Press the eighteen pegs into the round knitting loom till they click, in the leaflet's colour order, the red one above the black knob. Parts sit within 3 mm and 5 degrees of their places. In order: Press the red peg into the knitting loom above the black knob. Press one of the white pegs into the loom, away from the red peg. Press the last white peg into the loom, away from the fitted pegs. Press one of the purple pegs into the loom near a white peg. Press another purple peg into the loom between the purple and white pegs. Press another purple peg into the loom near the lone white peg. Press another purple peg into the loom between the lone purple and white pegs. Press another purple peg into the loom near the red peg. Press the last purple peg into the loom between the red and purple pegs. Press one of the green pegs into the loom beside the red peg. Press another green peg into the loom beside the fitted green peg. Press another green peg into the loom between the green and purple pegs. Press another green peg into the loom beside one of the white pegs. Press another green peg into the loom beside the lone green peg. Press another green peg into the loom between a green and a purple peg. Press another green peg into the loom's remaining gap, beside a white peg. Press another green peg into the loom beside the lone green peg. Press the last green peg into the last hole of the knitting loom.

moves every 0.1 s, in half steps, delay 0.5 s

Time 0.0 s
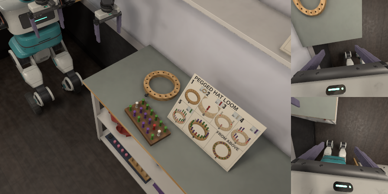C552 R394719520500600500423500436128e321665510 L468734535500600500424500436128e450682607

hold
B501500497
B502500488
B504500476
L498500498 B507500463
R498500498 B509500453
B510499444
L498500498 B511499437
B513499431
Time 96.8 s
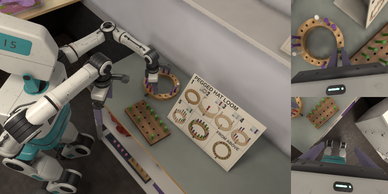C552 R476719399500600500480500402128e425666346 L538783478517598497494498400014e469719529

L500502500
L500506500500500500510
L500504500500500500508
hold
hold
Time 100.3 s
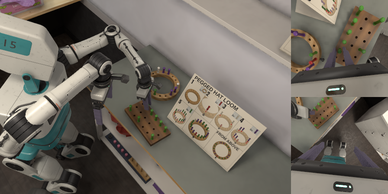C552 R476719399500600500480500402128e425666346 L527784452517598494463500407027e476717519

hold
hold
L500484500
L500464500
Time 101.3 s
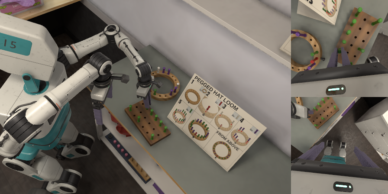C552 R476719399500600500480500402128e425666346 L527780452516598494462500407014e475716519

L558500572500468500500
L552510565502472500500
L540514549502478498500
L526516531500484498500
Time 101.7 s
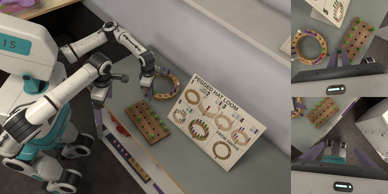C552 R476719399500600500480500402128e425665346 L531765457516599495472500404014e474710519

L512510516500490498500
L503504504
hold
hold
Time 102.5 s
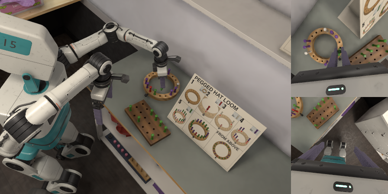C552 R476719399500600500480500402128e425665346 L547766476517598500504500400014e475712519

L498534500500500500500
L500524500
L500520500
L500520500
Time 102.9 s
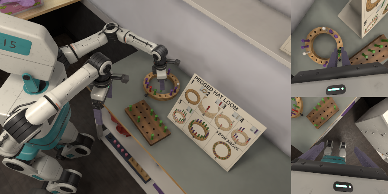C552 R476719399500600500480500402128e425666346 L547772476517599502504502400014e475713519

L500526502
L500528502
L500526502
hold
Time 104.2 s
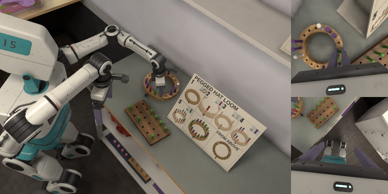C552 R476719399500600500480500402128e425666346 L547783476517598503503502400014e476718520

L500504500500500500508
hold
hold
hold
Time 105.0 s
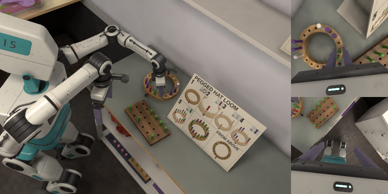C552 R476719399500600500480500402128e425665346 L547783476517598503503502400022e476718520

L499450496500502500500
L491440479500510500500
L485446462498518500505e499474490
L477464443498524500500e502478486
L471482428500526500500e506486481
L468498419500526500500e511494475
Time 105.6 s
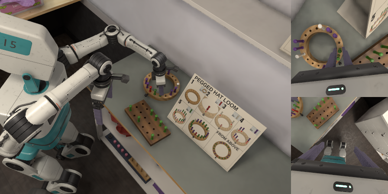C552 R476719399500600500480500402128e425665346 L547779476517598503503502400022e476717520

L468506419498526502500e513500473
L469514426498524502500e513504475
L472520434498522500500e511504479
L480524453498518500500
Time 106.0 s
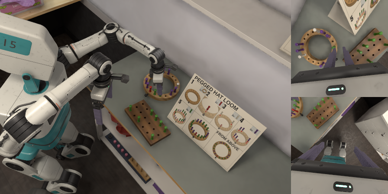C552 R476719399500600500480500402128e425666346 L542769466518598499488502401027e476712517

L488520470498512502500
L494512485
hold
hold
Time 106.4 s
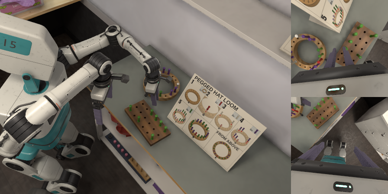C552 R476719399500600500480500402128e425665346 L535771449517598496470501405027e478711512

hold
L500520500
L500540500500502500500
L500544500
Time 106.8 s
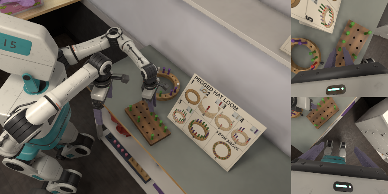C552 R476719399500600500480500402128e425666346 L533775443516599494463500407027e480713509

L502534500
L500520502
L500506502
hold
L500500500500500500473
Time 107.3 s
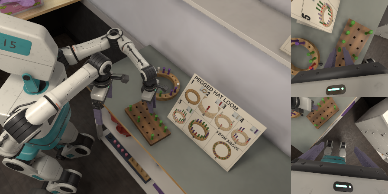C552 R476719399500600500480500402128e425666346 L533779443516599493462500407027e480715509

hold
hold
hold
hold
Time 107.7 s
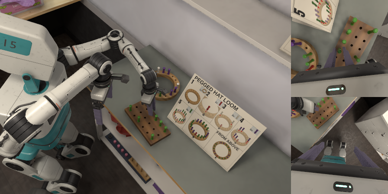C552 R476719399500600500480500402128e425666346 L533784443516598493462500408027e480717510

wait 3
L500484500
L500462500
L500436500e495468495
L504420502500498500500e493460493
L514426520500490500500
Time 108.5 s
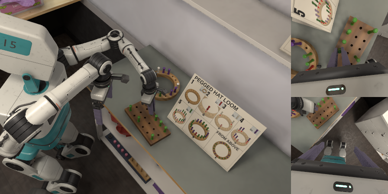C552 R476719399500600500480500402128e425666346 L533784443516598493462500408014e481717510

L527442542500480500500
L541462561500476500500
L547480574502474500500
L551494579502474500500
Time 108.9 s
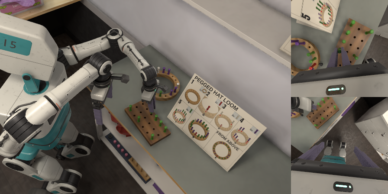C552 R476719399500600500480500402128e425666346 L533776443516598493462500408014e480713510

L551502579500474500500e497500508
L549510575500474498500
L544514566502478498500
L532520548502484498500
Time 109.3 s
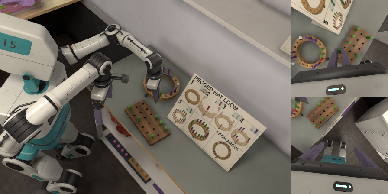C552 R476719399500600500480500402128e425665346 L539762451517598495474499403014e478709510

L520520531500488498500
L510510515
hold
hold
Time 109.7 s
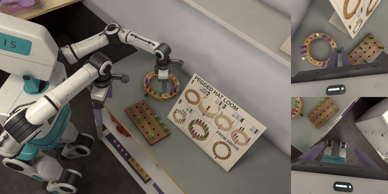C552 R476719399500600500480500402128e425666346 L550762468517599498494499400014e478709512

hold
L500528498
L500554498
L500556498
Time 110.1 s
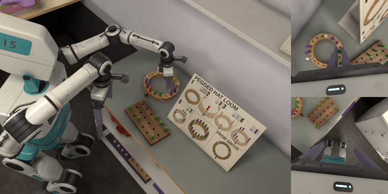C552 R476719399500600500480500402128e425666346 L555766476517598500503500400014e478712512

L500544498
L498532500
L498524500e500500502
L500520500
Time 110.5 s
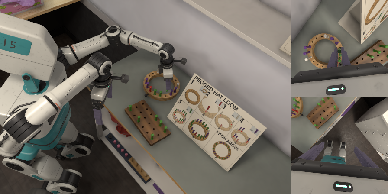C552 R476719399500600500480500402128e425666346 L555770476517598501503500400014e478713513

L500520500
L500528502
L500528502
L500526502
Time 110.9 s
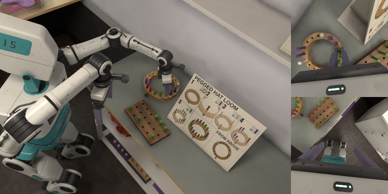C552 R476719399500600500480500402128e425666346 L555779476518598500503500400014e479717514

hold
L500518502
hold
L500516502
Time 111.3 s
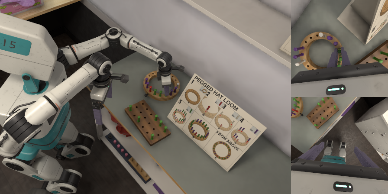C552 R475719399500600500480500402128e425666346 L555782476518598500503500400014e478718515

L500506500
L500496500
L500494500
hold
L500494500
hold
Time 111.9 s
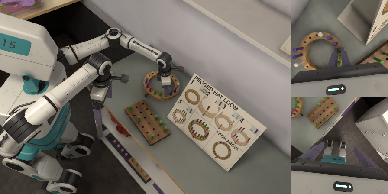C552 R476719399500600500480500402128e425666346 L555783476518598500503500400014e478718515

hold
L500502498
L500506498500500500510
L500504500500500500508
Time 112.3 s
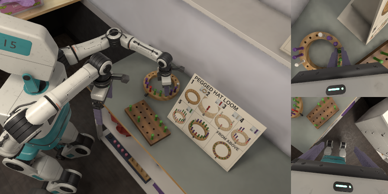C552 R476719399500600500480500402128e425666346 L555782476517598500503500400014e478718515

hold
hold
hold
hold
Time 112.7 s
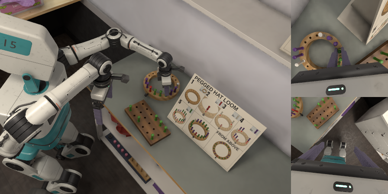C552 R476719399500600500480500402128e425666346 L555783476517598500503500400014e479718515

hold
hold
L500476500
L499450496
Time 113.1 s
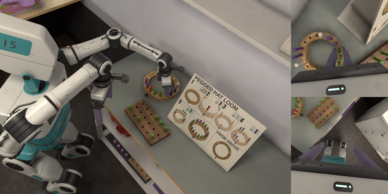C552 R476719399500600500480500402128e425666346 L555783476518598500503500400022e479718515

L491434475500510496500
L482434449501520492505
L473452424499524490500e497474496
L467476407499526490500e499478490
L464498399499526490500
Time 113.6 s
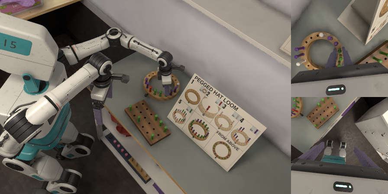C552 R476719399500600500480500402128e425666346 L555779476518598500503500400022e478718514

L462510399497526490500
L465518407495524491500
L470524418495522493500
L478528437497518494500
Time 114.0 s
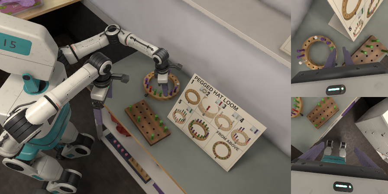C552 R476719399500600500480500402128e425665346 L550767463524597497488500401027e478712514

L485524460499512496500e505506491
L492516481498506498500e500500498
L499504494498502500500
hold
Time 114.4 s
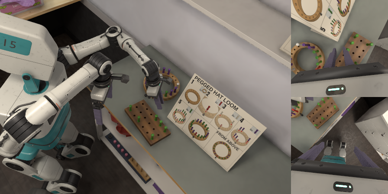C552 R476719399500600500480500402128e425666346 L542770441530595491469500405027e479711510

hold
L500522500
L500544502
L500546502
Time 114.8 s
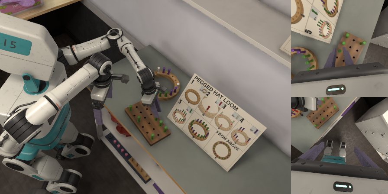C552 R476719399500600500480500402128e425666346 L539774434532594487462500407027e480713508

L500534500
L500518500
L500506500
hold
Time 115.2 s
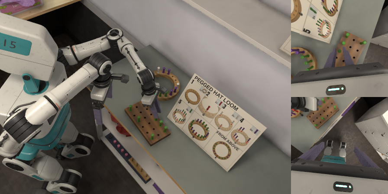C552 R476719399500600500480500402128e425666346 L539777434531594487462500407027e481714508

L500500500500500500473
hold
hold
hold
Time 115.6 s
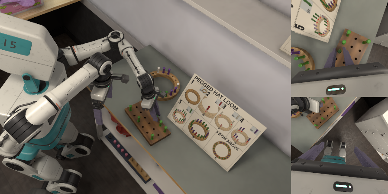C552 R476719399500600500480500402128e425666346 L539783434532594487462500407027e481717508

hold
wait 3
L500484500
L500464500
L500436500
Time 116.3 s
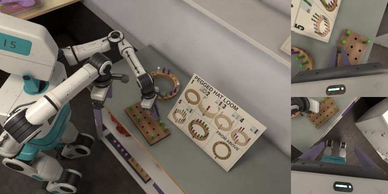C552 R476719399500600500480500402128e425666346 L539783434532594487462500407014e481717508

L504420502e493462495
L513426524500496500500
L524440549500494500500
L536460569500492500500
L545474580502490500500
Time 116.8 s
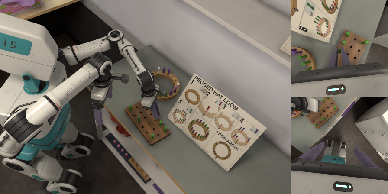C552 R476719399500600500480500402128e425666346 L539778434532594487462500407014e481716508

L546484586502490500500e487500527
L546490588500492500500e487500527
L548496586500492498500
L548500586500490498500
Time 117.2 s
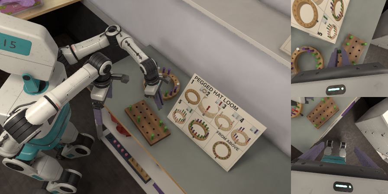C552 R476719399500600500480500402128e425666346 L543763441532594487465499406014e479710510

L546504586500490500500
L546506588502490500500
L546510586502490498500
L546512584500490498500e504508497
